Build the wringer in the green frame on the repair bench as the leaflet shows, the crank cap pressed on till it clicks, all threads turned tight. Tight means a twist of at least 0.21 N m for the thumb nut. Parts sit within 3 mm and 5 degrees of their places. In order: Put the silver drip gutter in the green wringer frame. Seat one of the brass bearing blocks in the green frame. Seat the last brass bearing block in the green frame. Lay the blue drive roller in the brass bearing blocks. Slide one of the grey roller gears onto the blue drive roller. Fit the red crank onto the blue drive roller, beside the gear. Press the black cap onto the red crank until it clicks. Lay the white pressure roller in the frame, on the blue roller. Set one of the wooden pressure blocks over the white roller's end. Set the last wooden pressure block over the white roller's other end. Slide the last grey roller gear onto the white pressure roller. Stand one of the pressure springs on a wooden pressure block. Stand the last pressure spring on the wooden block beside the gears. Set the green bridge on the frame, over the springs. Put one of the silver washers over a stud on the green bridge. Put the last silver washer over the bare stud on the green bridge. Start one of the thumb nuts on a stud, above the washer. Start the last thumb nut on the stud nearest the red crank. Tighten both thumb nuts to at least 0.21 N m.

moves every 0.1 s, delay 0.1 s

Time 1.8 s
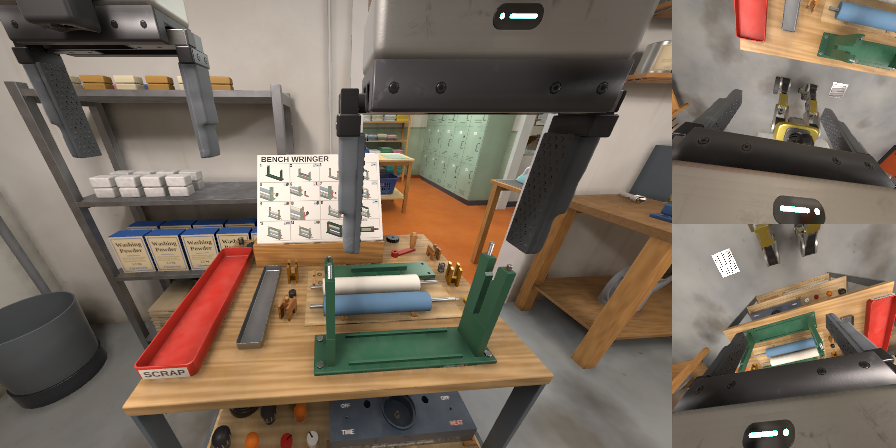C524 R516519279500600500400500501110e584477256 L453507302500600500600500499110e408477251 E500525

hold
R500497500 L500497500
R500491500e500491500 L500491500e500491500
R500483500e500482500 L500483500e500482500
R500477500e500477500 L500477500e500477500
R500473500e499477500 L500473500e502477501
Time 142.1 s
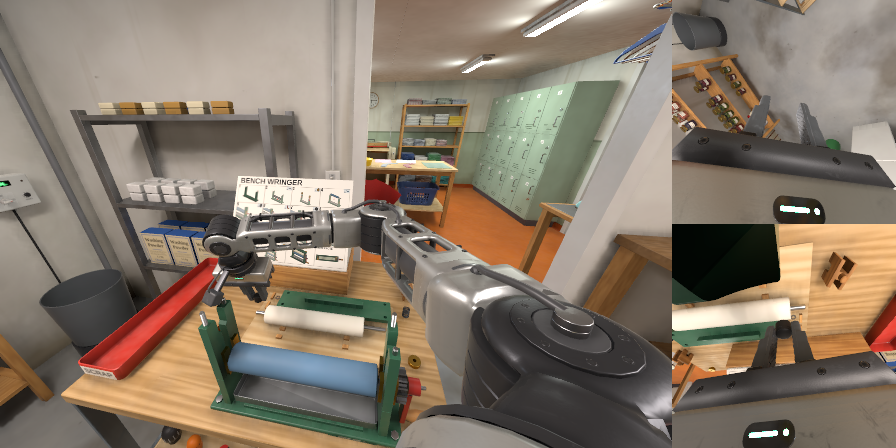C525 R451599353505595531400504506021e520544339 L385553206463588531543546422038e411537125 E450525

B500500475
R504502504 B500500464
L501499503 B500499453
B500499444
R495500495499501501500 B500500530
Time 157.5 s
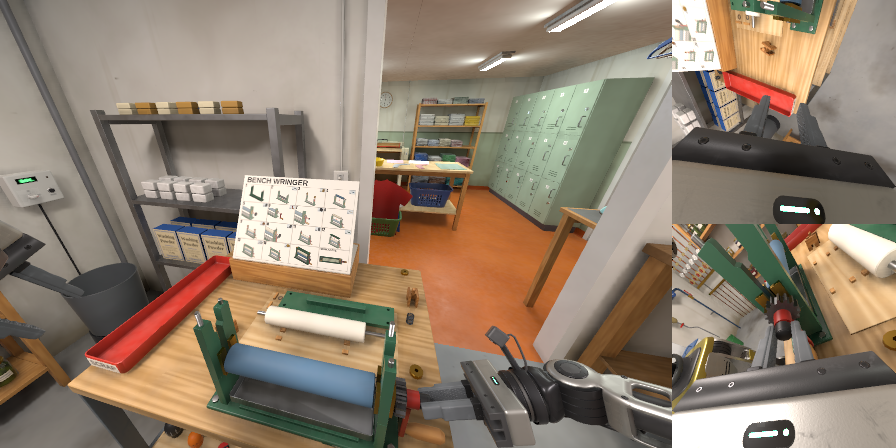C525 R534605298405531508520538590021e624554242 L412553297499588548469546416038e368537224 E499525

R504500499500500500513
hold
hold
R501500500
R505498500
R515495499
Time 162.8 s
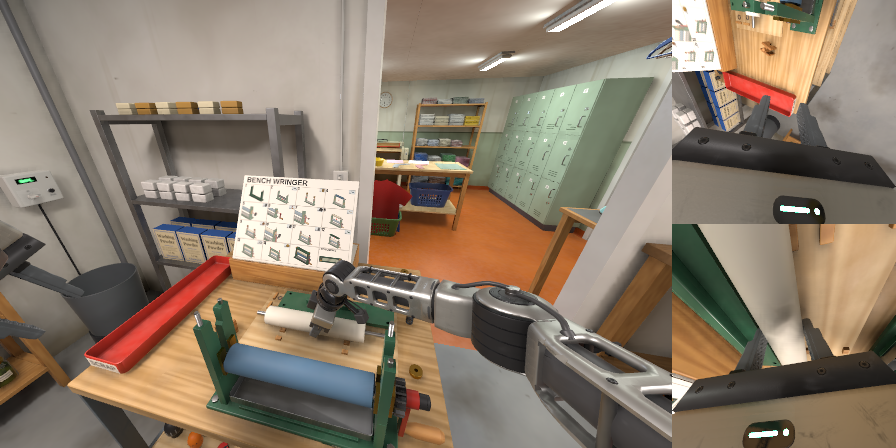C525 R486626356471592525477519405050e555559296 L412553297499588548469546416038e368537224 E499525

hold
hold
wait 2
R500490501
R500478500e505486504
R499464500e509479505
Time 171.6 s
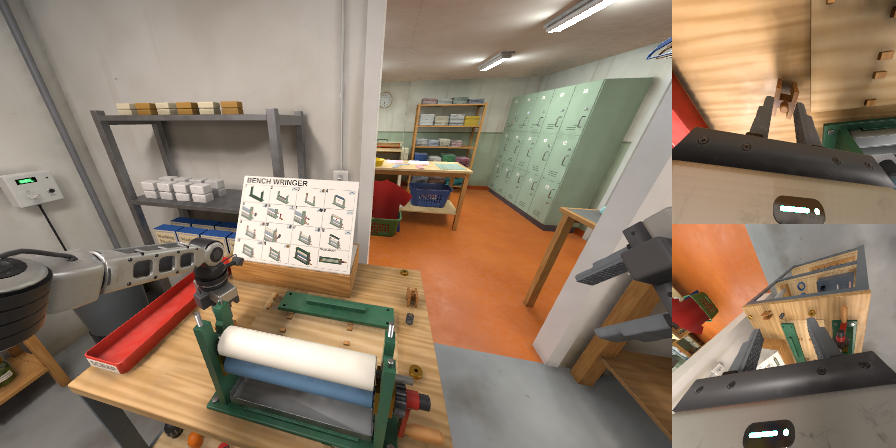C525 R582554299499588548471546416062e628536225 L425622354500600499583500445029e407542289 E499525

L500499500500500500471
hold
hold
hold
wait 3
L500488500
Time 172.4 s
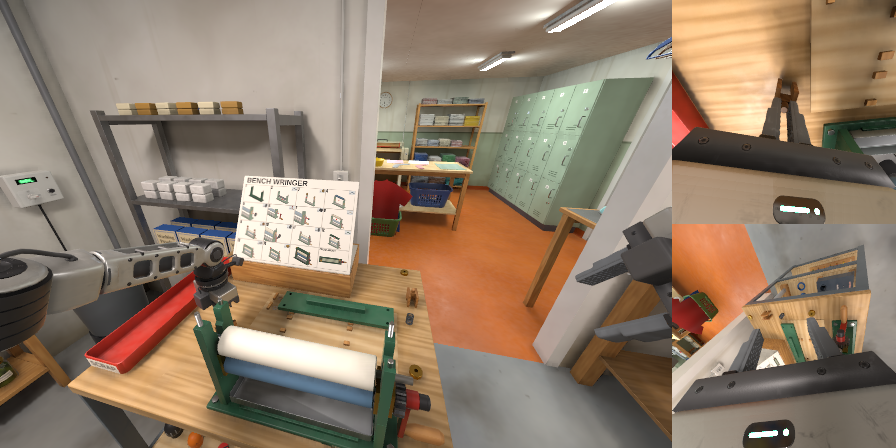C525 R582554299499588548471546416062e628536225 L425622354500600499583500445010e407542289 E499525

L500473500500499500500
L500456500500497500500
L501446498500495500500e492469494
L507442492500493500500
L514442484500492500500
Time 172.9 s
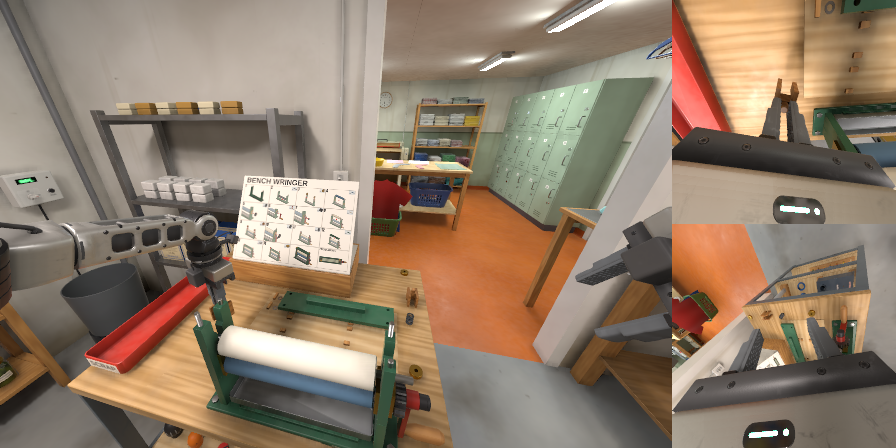C525 R582553299499588548471546416062e628535225 L426601354500600500586500449010e404532287 E499525

L519444479499491500500
L520445477499491500500e494470488
L522446476499491500500e496470487
L522446475499491500500e498473488
L523447474499491500500e501474489
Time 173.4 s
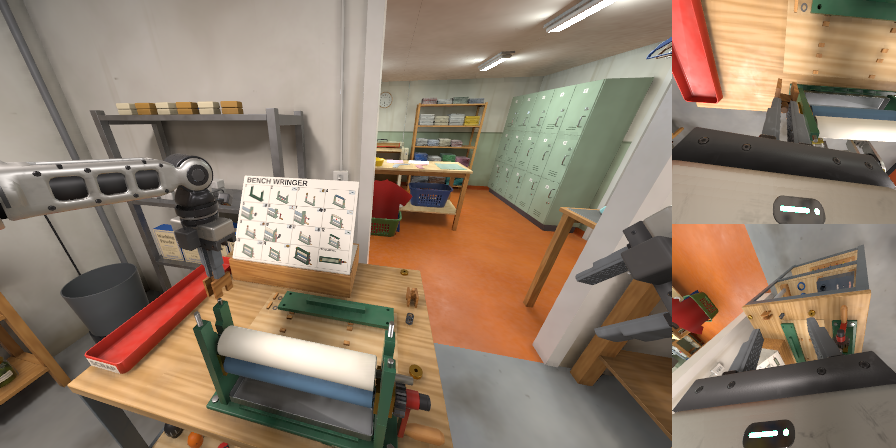C525 R582553299499588548471546416062e628536226 L437569341500600500594500466010e399513279 E499525

L523450474499492500500e502476489
L521467477500494500500e502483492
L517486482500495500500e500491495
L509503490e499498498
L503510497499498499500
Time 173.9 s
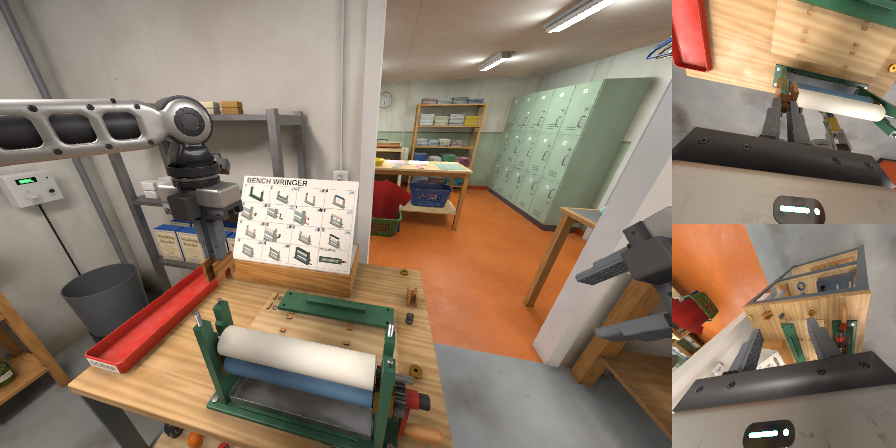C525 R582553299499588548471546416062e628536226 L446555330499600500597501476010e399505275 E499525

L500509500
hold
hold
hold
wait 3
L498499488
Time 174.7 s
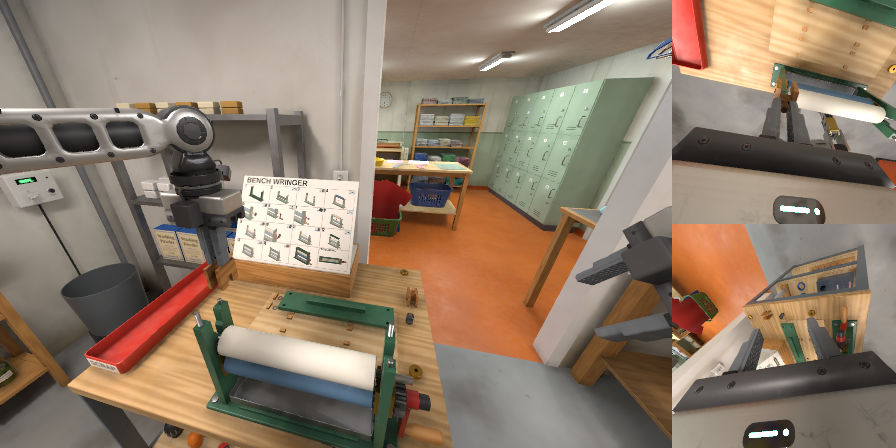C525 R582553299499588548471546416062e628536226 L446557330500600499597500477010e399506276 E499525

L495500477
L494504474
L494510477499500501500
L497515487
L499517496
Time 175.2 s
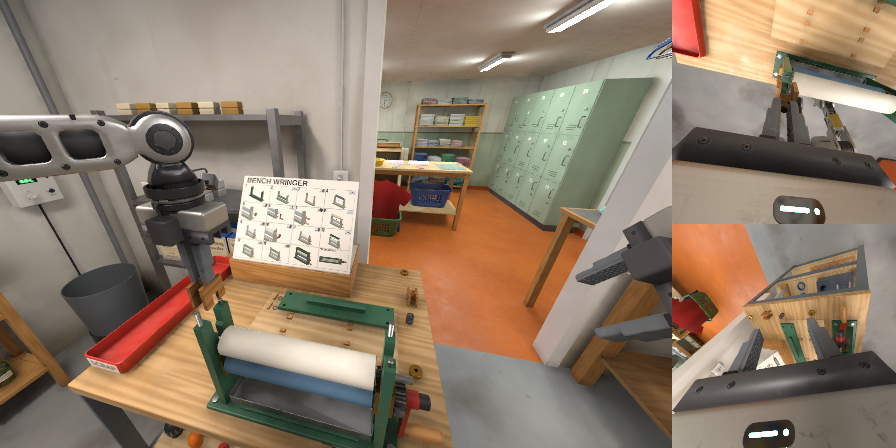C525 R582553299499588548471546416062e628536226 L444560319499600499597501477010e392508270 E499525

L500515500
L500511500
L500508500
L500507500e500499499
L500505500
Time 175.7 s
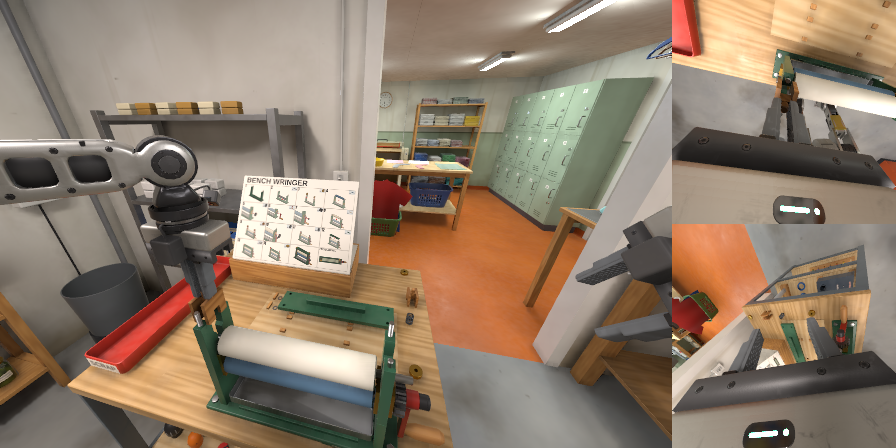C525 R582553299499588548471546416062e628536226 L443566319499600499597501477010e391510270 E499525

hold
hold
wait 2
L500513500
L500526500
L500527500
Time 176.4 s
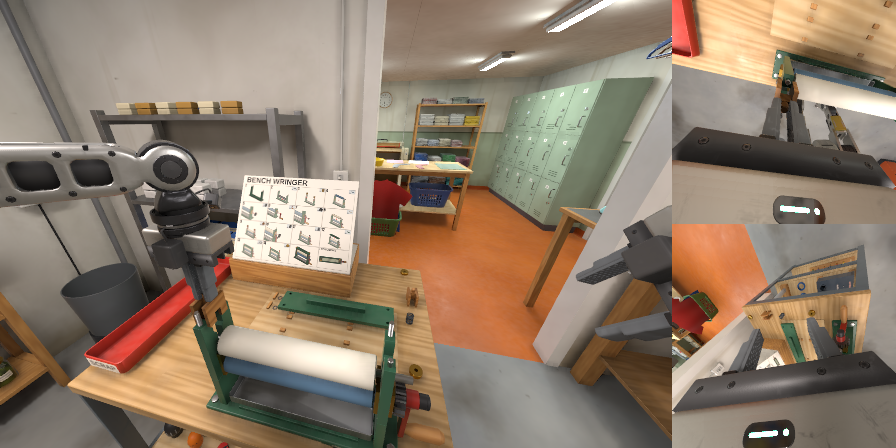C525 R582553299499588548471546416062e628536226 L444570319499600499597501477010e391512271 E499525

L500521500
L500518500
L500518500
L500515500
L500510500
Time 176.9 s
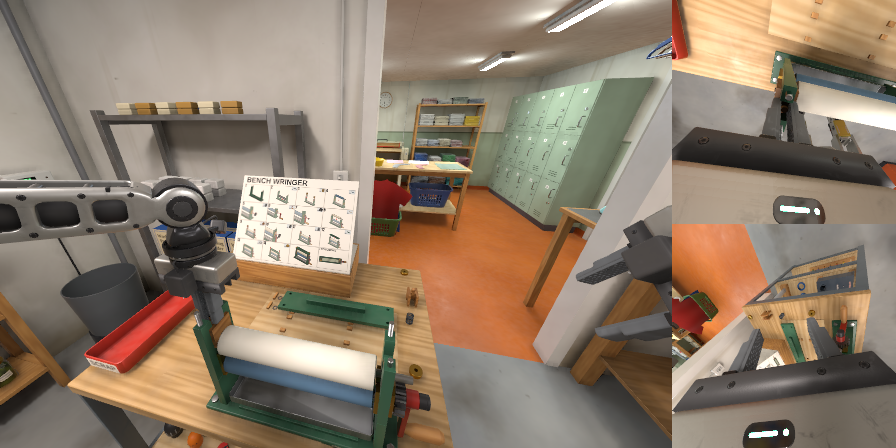C525 R582553299499588548471546416062e628536226 L444582319499600499597501477010e391516273 E499525

L500505500
hold
hold
L500500500500500500513
hold
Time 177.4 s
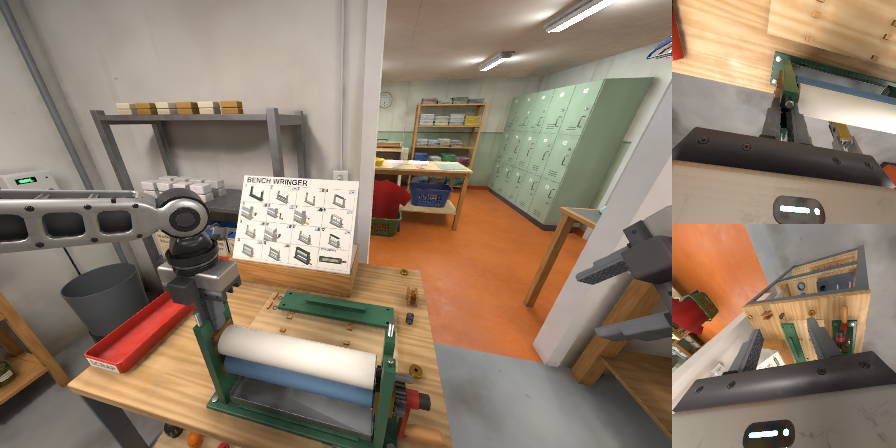C525 R582553299499588548471546416062e628536226 L444583319499600499597501477012e390517273 E499525

hold
hold
R497505506500497499500 L500494500
R493513518500493496500 L500485500e501490497
R488522531500488492486 L500472501
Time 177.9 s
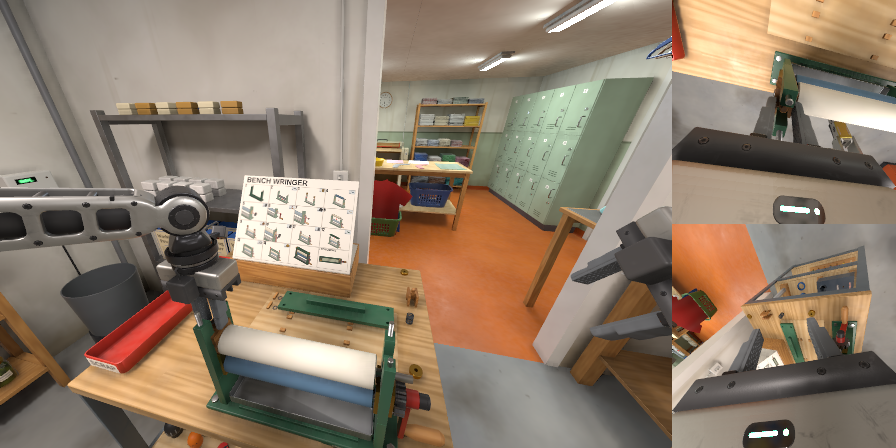C525 R581556303499588548476546415062e628535229 L444581319499600499597500477023e391515272 E499525

R485529541501482488500 L500461501
R483533546501477486500e492497542 L497454499503500500500e502492497
R482534548500474484500 L493451496508500500500e492485481
R482533548501472482500 L481459487513500500500e479489465
R481534547500470481500 L466473476518500500500e464507449
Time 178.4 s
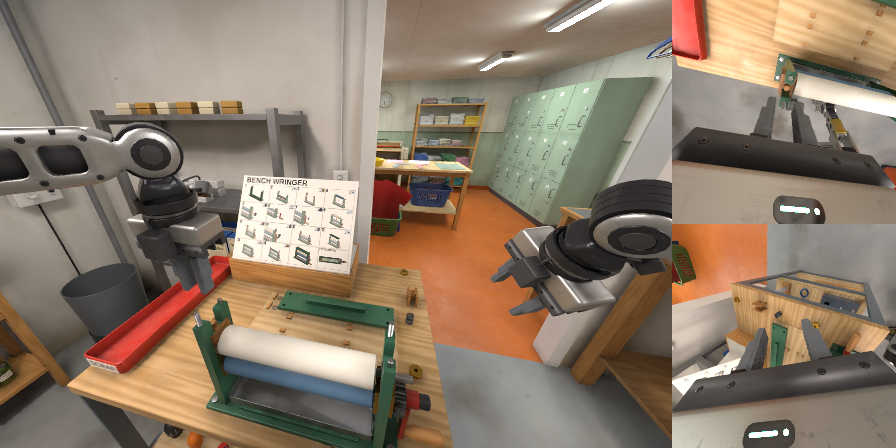C525 R573571324502588548519547414048e625534246 L441559318499600507597502477023e389509267 E499525

R481534548500470480500 L456487469520500500500e457527438
R481534549500469480500 L453493467521500500500
R483535548499469481500 L457496469518500500500
R484535548499470481500 L464497473514500501500
R484536548499472482500 L472499479509500501500
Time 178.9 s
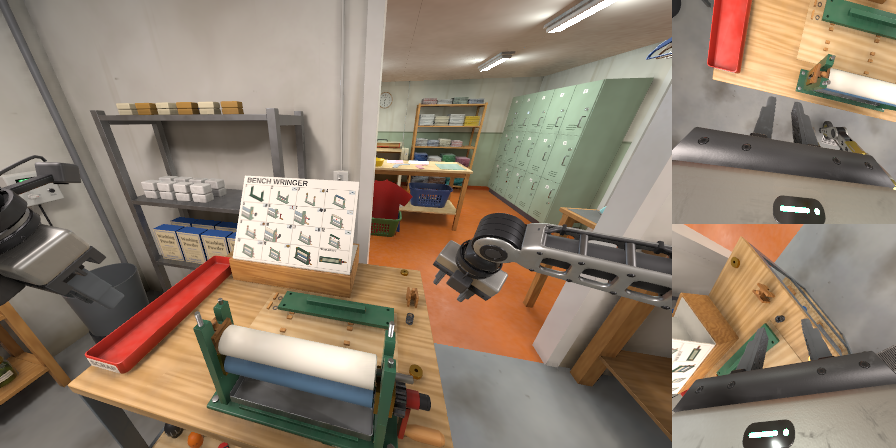C525 R563592352506587548580525445048e610539274 L417553301500590544597510479023e369530231 E499525

R484536547499474483500 L481500487505500501500
R488536542499478486500 L490500493
R493533534500483489500 L496500497500500500500
R498526524500488492500 L500500499500500500500
R500518514500492495500 L500500500
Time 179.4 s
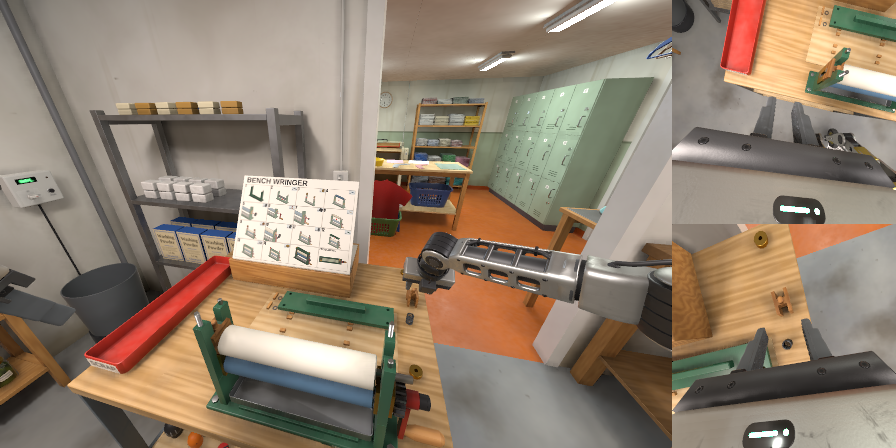C525 R557610372509587549597502477048e593546288 L412553297499588548597512480023e368538224 E499525

R501510507
hold
R501500501
hold
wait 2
R502510506500500499500
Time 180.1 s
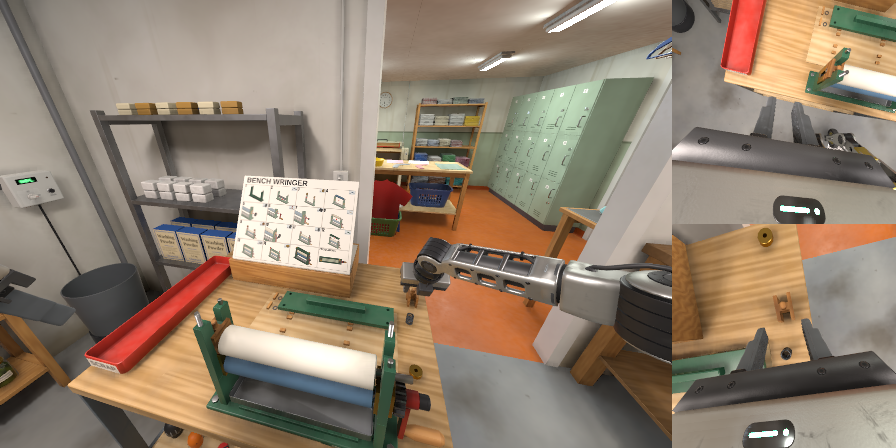C525 R558612374509587549598501480048e591547288 L412553297499588548597512480023e368538224 E499525

R504520511e488507505
R503524513
R503521512
R502516509
R501510506
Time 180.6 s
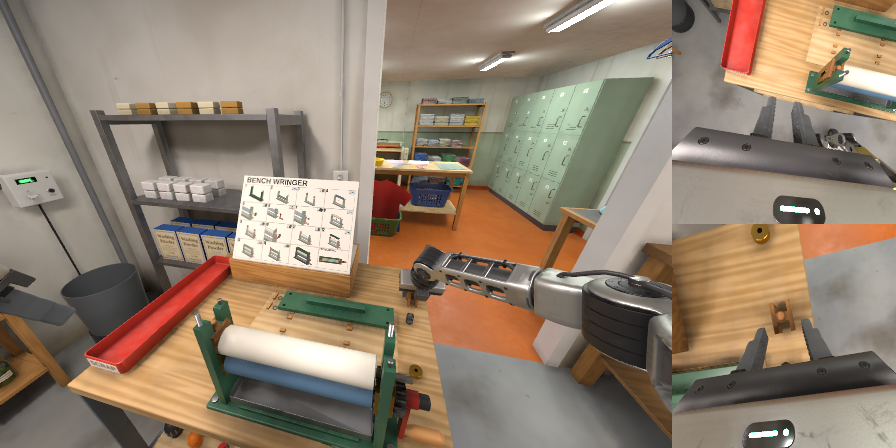C525 R560623380510587549598500480048e584552291 L412553297499588548597512480023e368538224 E499525

R500504503
hold
hold
R501501500500500500460
R501501500500500500460
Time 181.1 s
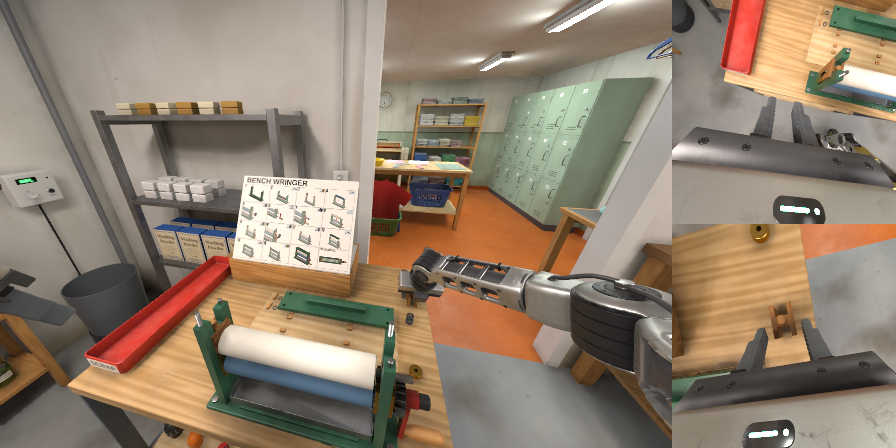C525 R560624380510587549598500480034e583553292 L412553297499588548597512480023e368538224 E499525

R500500500500500500466
hold
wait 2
R500488500500501501500
R500474500499505503500
R500457499496515509500
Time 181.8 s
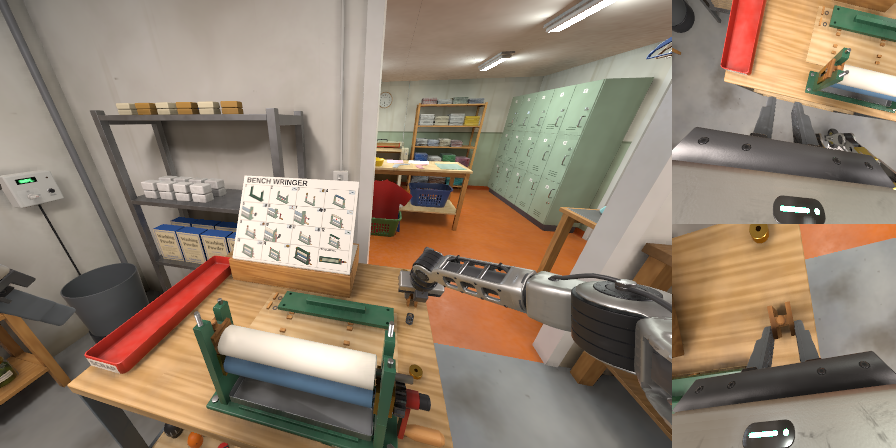C525 R560621380510587549598501479029e585551291 L412553297499588548597512480023e368538224 E499525

R497448495493526515500
R491449482490535518500e503475501
R483456468489540518500e506475499
R480463461488542517500
R479468460487543515500
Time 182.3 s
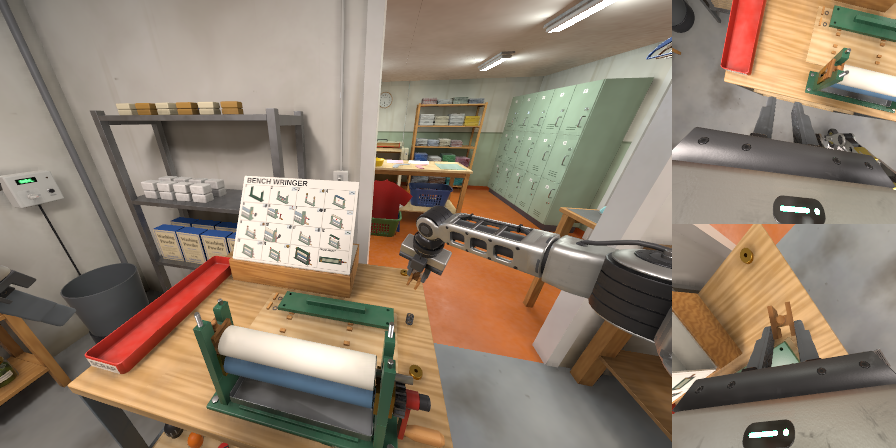C525 R555596371506595531567519429029e587539291 L412553297499588548597512480023e368538224 E499525

R480470460487544513500
R479472460486545511500
R480473461485545508500e496487502
R479473462485545506500e496485501
R479473461485545503500
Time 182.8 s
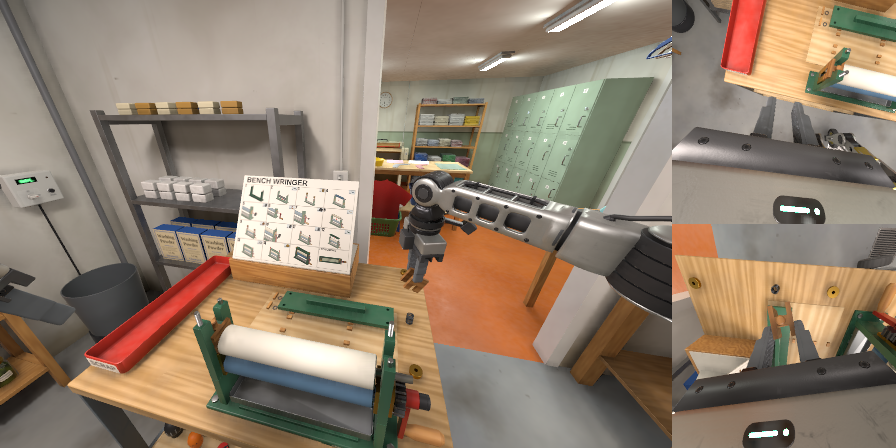C525 R544581350500600504490504401029e588532291 L412553297499588548597512480023e368538224 E499525

R480473460484545500500
R480471461484545498500e495487501
R479472460483545496500e496481499
R477471458482544494500e495471497
R476470456482544491500e495472496
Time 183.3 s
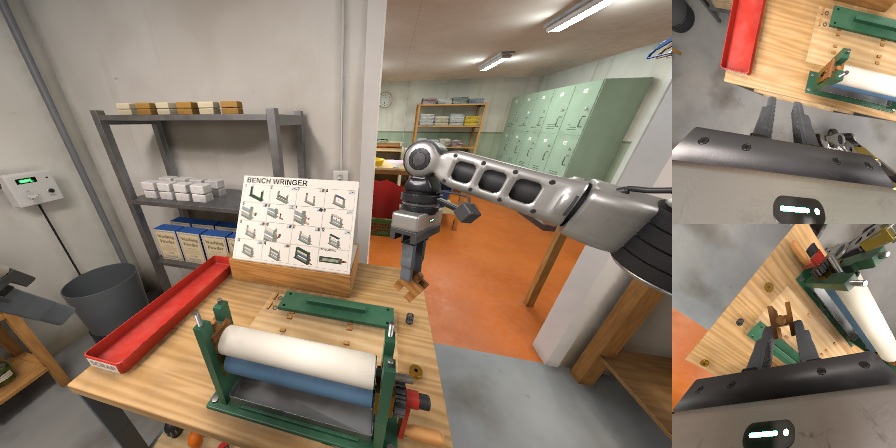C525 R533565329495597477420482443029e585523291 L412553297499588548597512480023e368538224 E499525

R475469453482543488500e495478496
R475473452482540487500e496484497
R479490460484533488500e499492498
R485509471488526490500
R492522485492516494500
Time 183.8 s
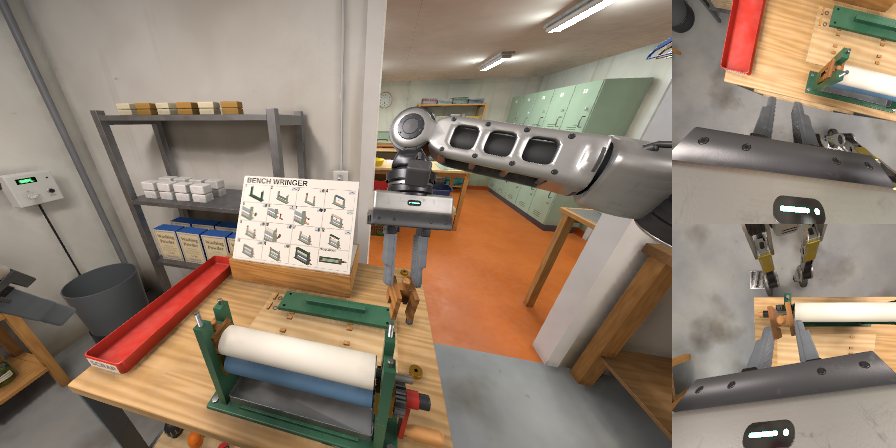C525 R521555307491589455401496512029e584516290 L412553297499588548597512480023e368538224 E499525

R497525495
R499522500499502500500
R500516500
R500509500
hold
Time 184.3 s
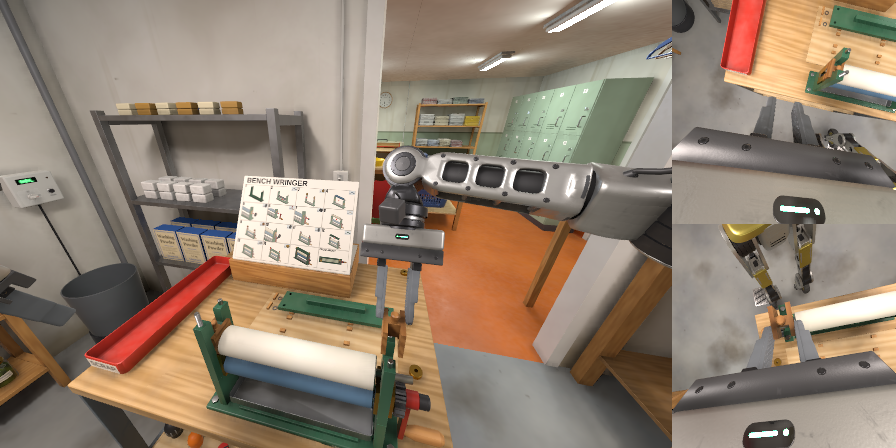C525 R520565304489587451403500523029e586521290 L412553297499588548597512480023e368538224 E499525

hold
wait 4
R500505500
R500509499
R500510499
R500508500
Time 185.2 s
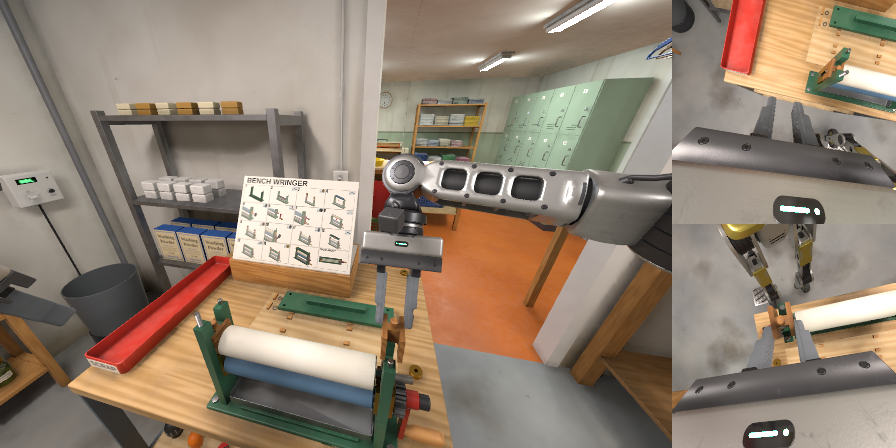C525 R520568304489587451403500522029e586522290 L412553297499588548597512480023e368538224 E499525

R500505500
hold
hold
hold
R500514500
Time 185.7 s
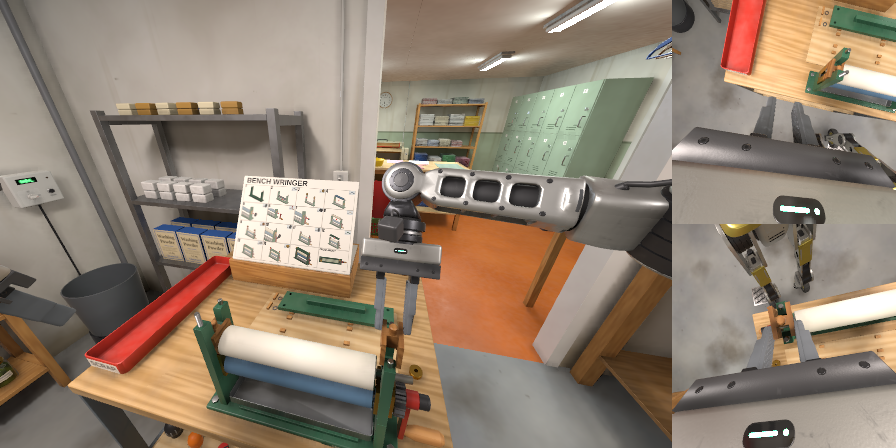C525 R520570304489587451403500523029e586523291 L412553297499588548597512480023e368538224 E499525

R500526500e501509501
R500527500e501509501
R500520501
R500518500
R500518500
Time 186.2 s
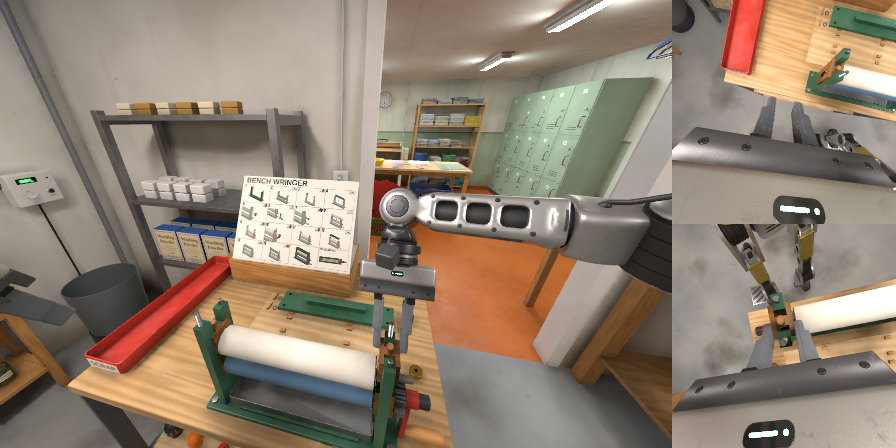C525 R520581304489587451403500522029e586527291 L412553297499588548597512480023e368538224 E499525

R500515500
R500510500
R500505500
hold
hold
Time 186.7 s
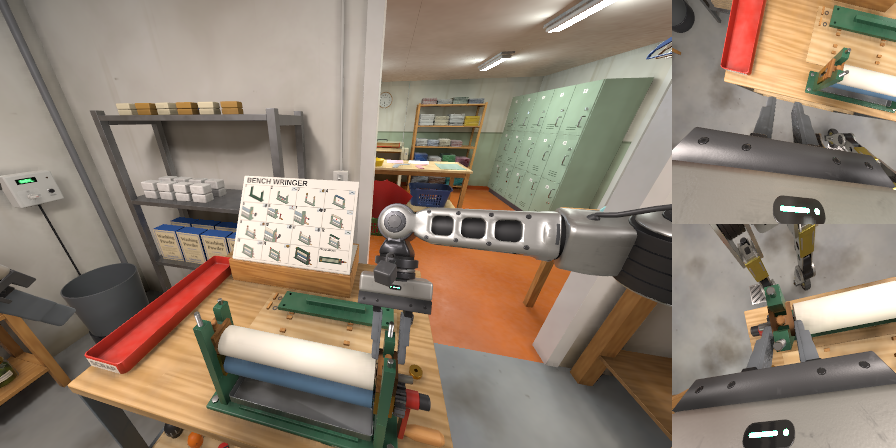C525 R520586304489587451403500522029e586530292 L412553297499588548597512480023e368538224 E499525

R501501500500500500513
hold
hold
hold
R500496502
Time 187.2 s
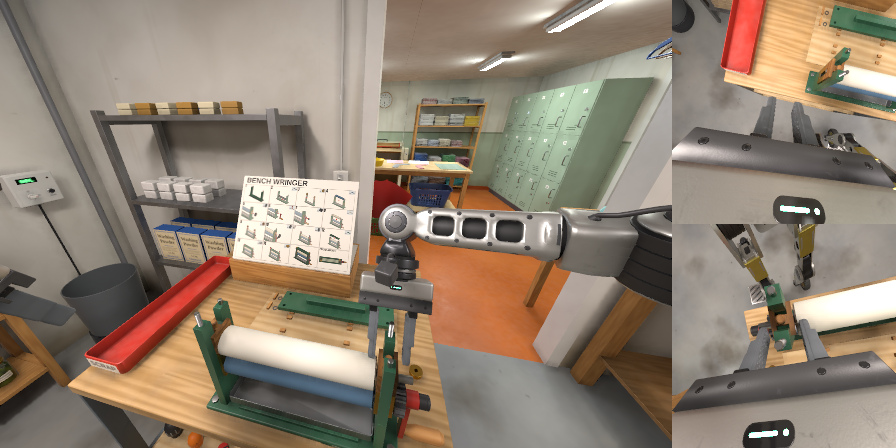C525 R520586304488587451403500523042e586530292 L412553297499588548597512480023e368538224 E499525

R501488507
R503477513
R504468518
R504459518e492480500
R503452513e491476499
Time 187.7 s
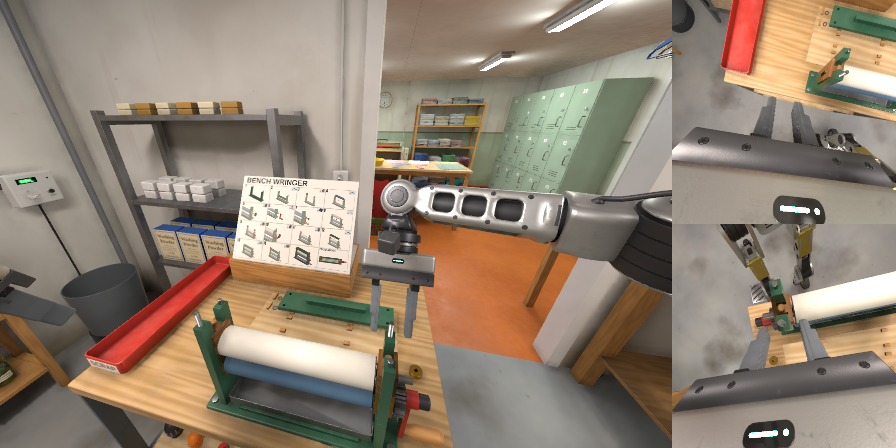C525 R521573311488587451403500523042e584524292 L412553297499588548597512480023e368538224 E499525

R501452506
R499458498
R499468494
R499479495
R499489498
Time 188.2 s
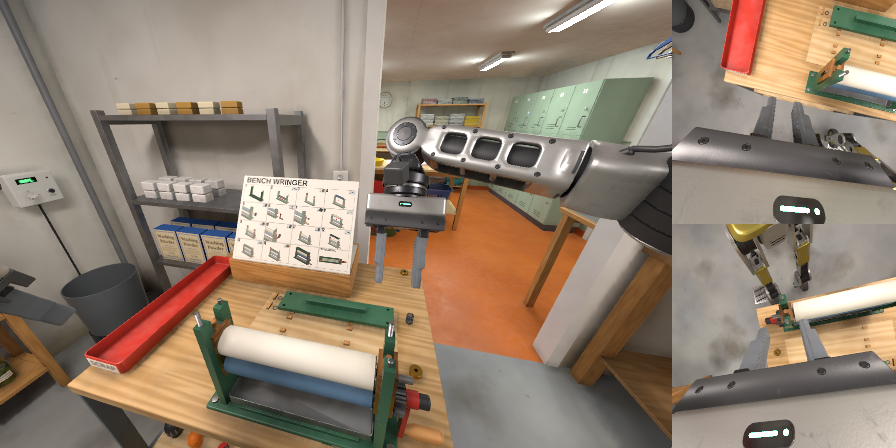C525 R521553311489587452403500522042e582516291 L412553297499588548597512480023e368538224 E499525

hold
hold
hold
B500500502
B500500507
B500500514
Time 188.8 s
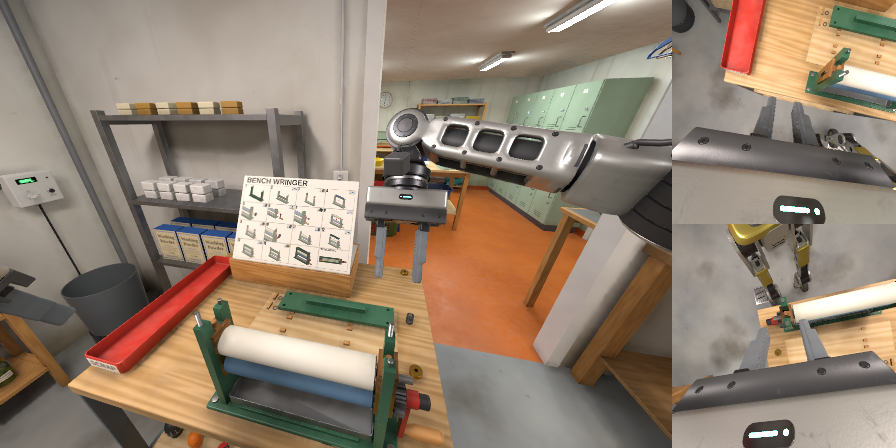C525 R521552311489587451403500522042e581515291 L412553297499588548597512480023e368538223 E499525

L500500500 B500500522
B500500530
B500500537
L499500499 B500500544
B500500550
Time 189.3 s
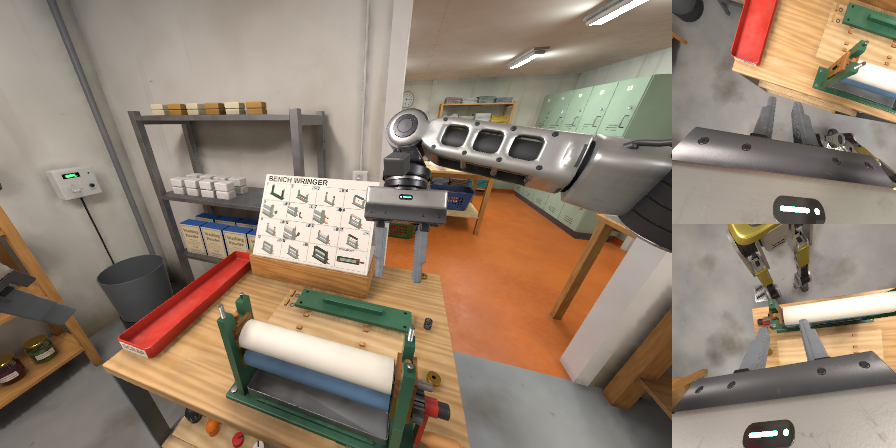C525 R521552311489587451403500522042e581515291 L412553297499588548597512480023e368538224 E499525

B500500557
R499500500 B500500562
B500500567
B500500571
B500500575
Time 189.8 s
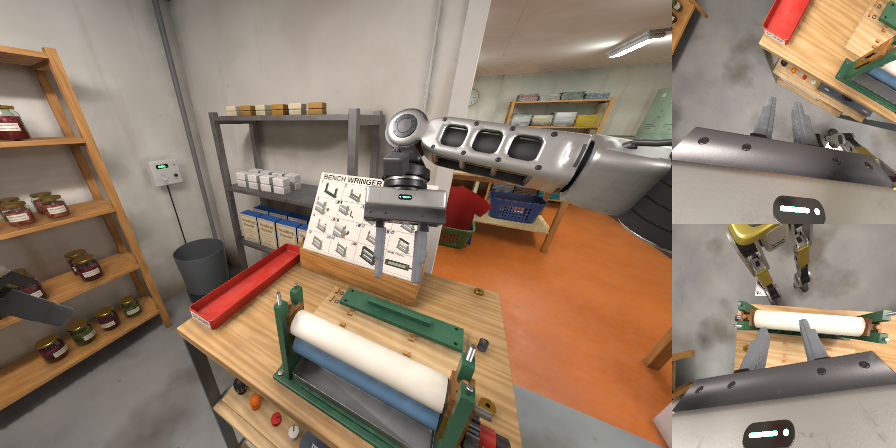C525 R521552311489587451403500522042e579515293 L412553297499588548597512480023e368538220 E499525

B500500578
B500500581
L499500499 B500500583
B500500584
B500500584
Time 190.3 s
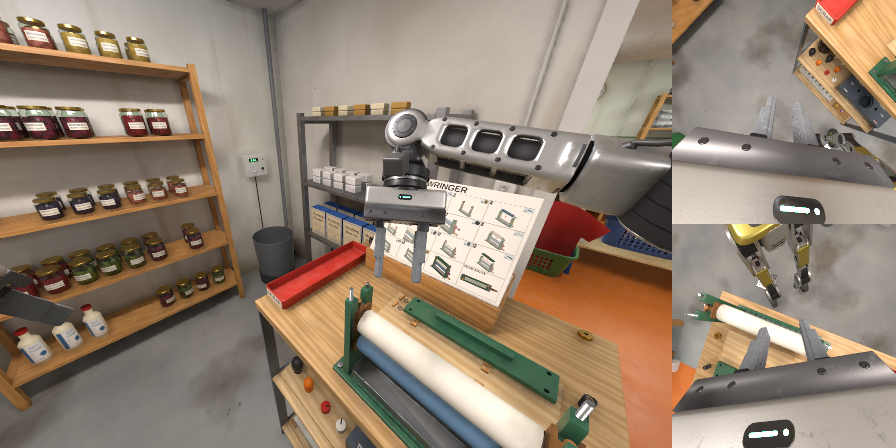C525 R521552311489587451403500522042e578515293 L412553296499588548597512480023e368538219 E499525

B500500584
B500500583
B500500582
B500500579
B500500576
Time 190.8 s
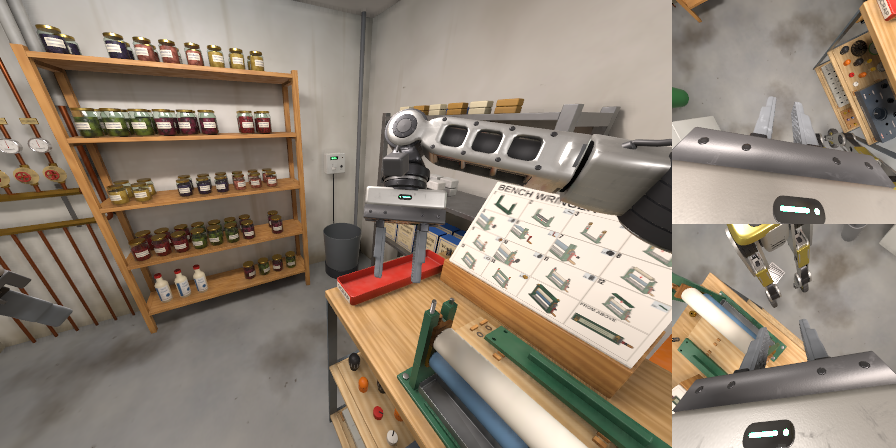C525 R521552311489587451403500522042e579515293 L412553296499588548597512480023e368538220 E499525

B500500572
B500500567
L501500501 B500500562
B500500557
B500500551
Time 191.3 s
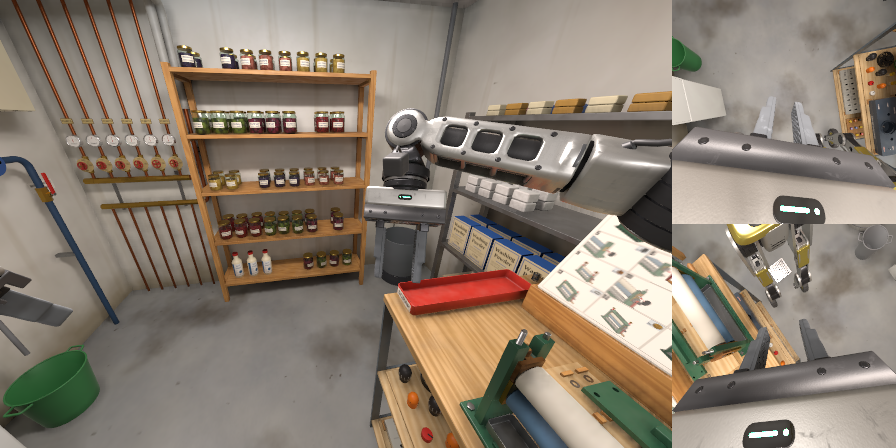C525 R521552311489587451403500522042e579515292 L412553297499588548597512480023e368538221 E499525

B500500545
B500500538
B500500531
R501500500 B500500523
B500500515
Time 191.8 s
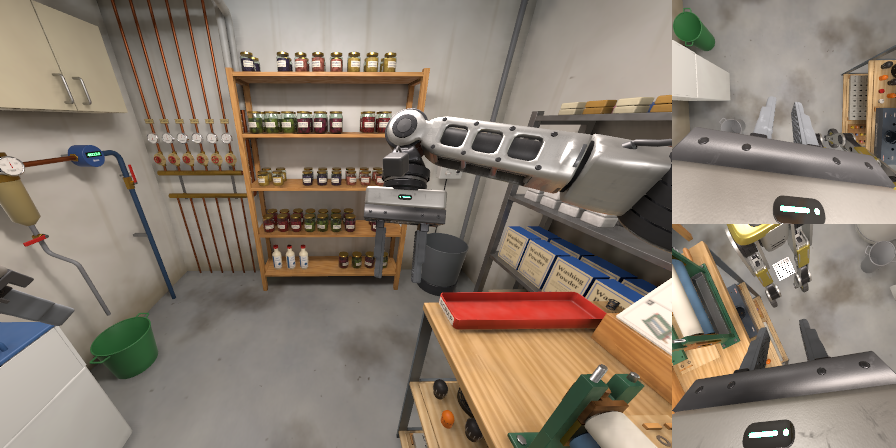C525 R521552311489587451403500522042e581515291 L412553297499588548597512480023e368538223 E499525

L501500501 B500500508
R501500500 B502500502
B507500500
B513500500
B520500501
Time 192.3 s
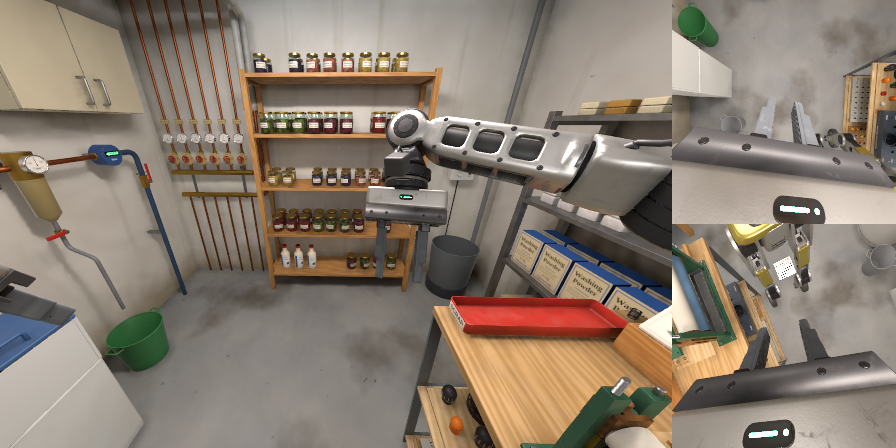C524 R521552311489587452403500522042e581515291 L412553297499588548597512480023e368538224 E499525

B527500501
B534500501
B539500501
B545500501
B550500501
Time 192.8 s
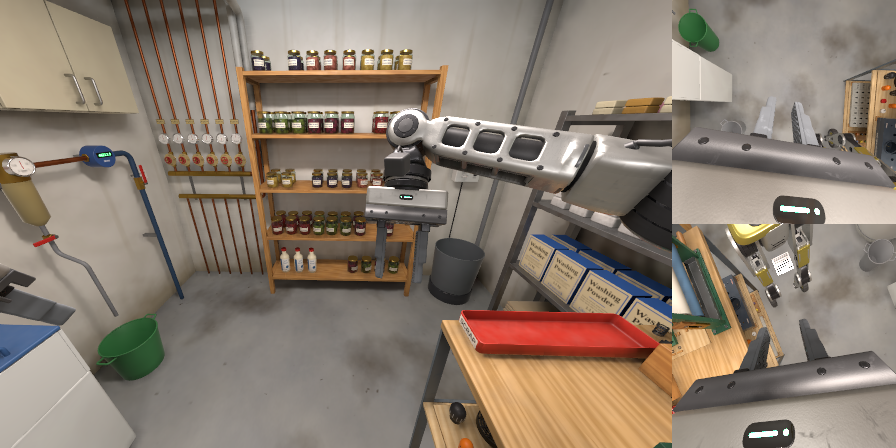C525 R521552311489587451403500522042e581515293 L412553297499588548597512480023e368538227 E499525

B555500501
B559500501
R500500500 B562500501
B566500501
B569500501
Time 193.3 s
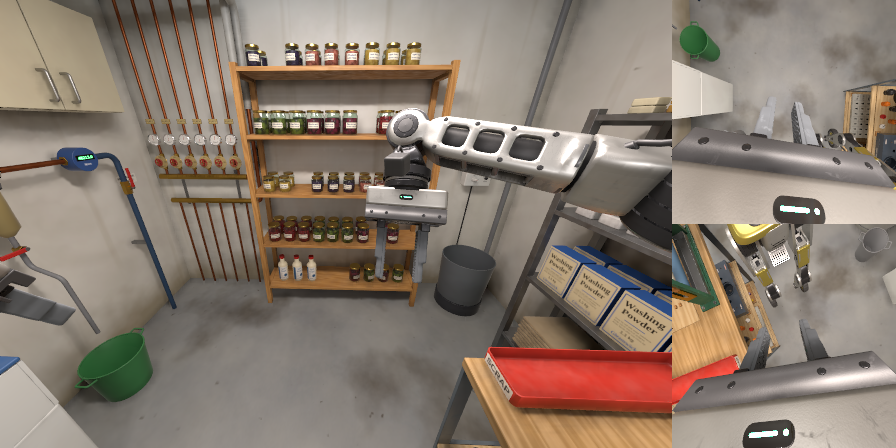C525 R521552311489587451403500522042e581515294 L412553297499588548597512480023e368538228 E499525

B571500501
B572500501
B573500502
B573500502
B573500501
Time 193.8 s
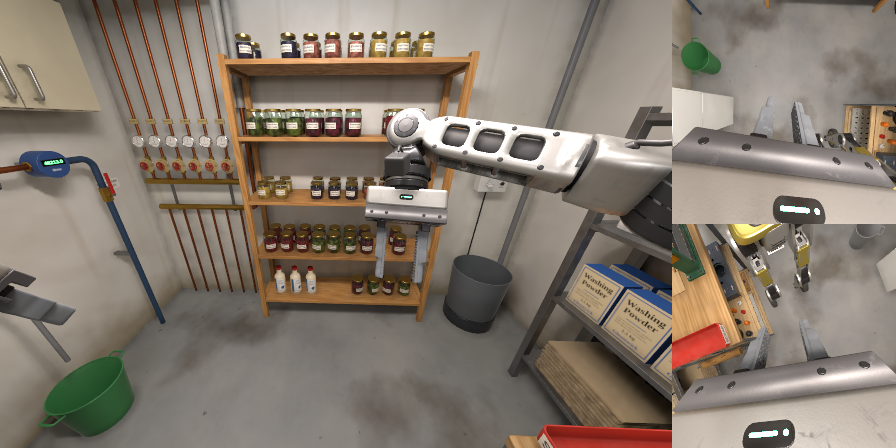C525 R521552311489587451403500522042e581515295 L412553297499588548597512480023e368538228 E499525

B572500501
B571500501
B568500502
B565501501
B562501501
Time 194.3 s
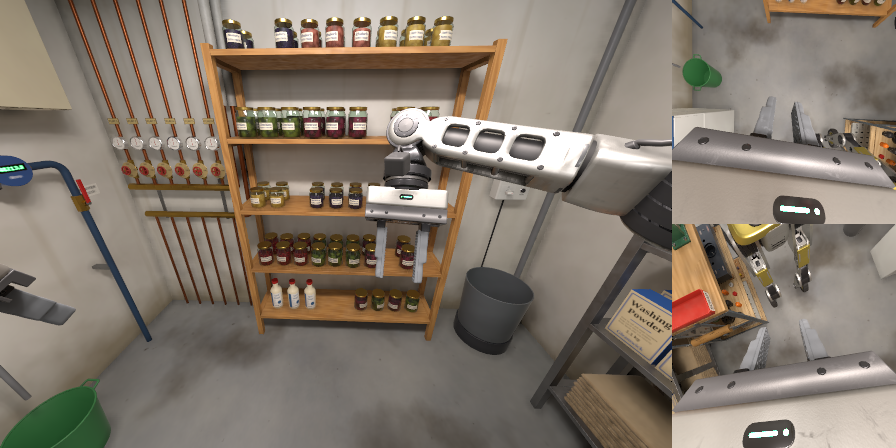C525 R521552311489587451403500522042e581515294 L412553297499588548597512480023e368538227 E499525

B558500501
B553500501
B548500501
B543500501
B537500501
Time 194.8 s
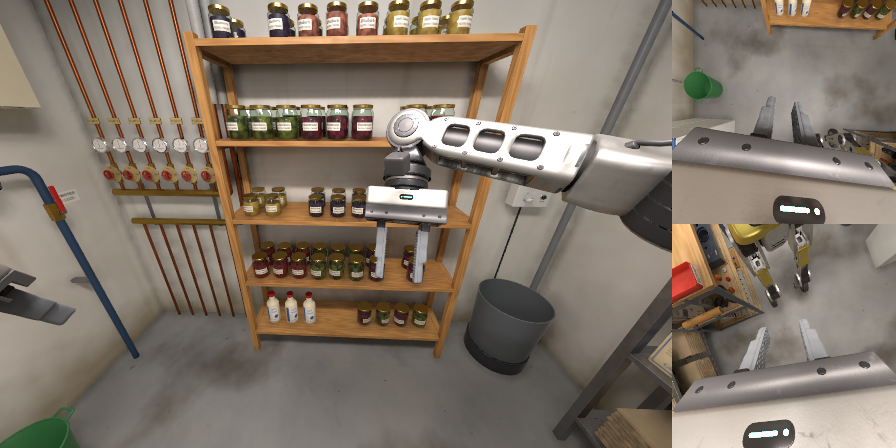C525 R521552311489587451403500522042e581515293 L412553297499588548597512480023e368538226 E499525

B531500501
B525500500
B519500500
B512500500
hold
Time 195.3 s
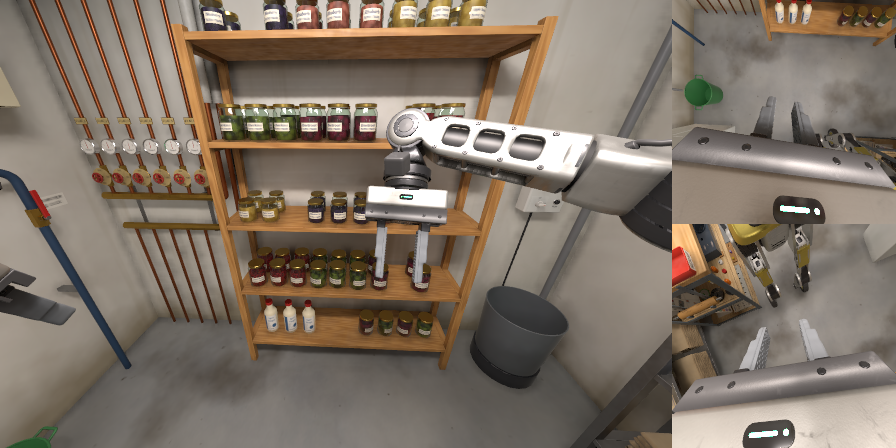C525 R521552311489587451403500522042e581515291 L412553297499588548597512480023e368537224 E499525

B502500497
B504500492
B509500485
B513500478
B517499472
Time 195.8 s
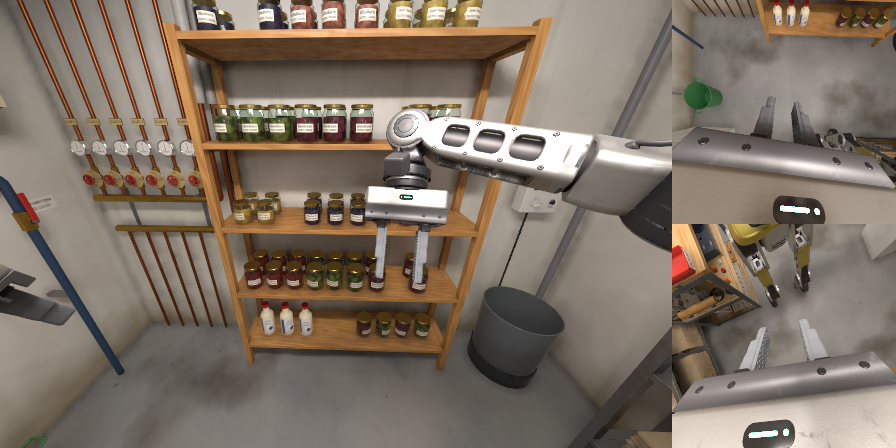C524 R521552311489587451403500522042e582515291 L412553297499588548597512480023e368538226 E499525

L501500500 B520499466
L501500501 B523499460
B526499454
R501500500 B530499448
B533499443
